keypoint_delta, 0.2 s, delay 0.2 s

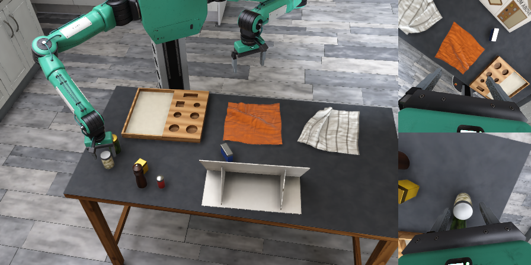R -489 1294 1073, 0 100 0, -99 0 -17, 71. L 141 1009 1281, 0 100 0, -94 0 -33, 110. Base. Camera 1363, -4 74 67, 100 6 0

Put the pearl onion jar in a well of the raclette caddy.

R500510500499500500499500500 L500500501500499499500500499 B500500500
